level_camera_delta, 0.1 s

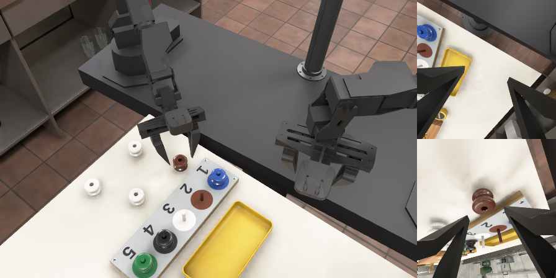R -66 724 498, 18 87 -46, 93 0 37, 54. L 188 569 351, 5 100 -1, 92 -4 -40, 66. Camera 768, 0 80 61, 100 0 0

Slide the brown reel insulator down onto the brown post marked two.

R500513501500500500499 L500500500500500500500
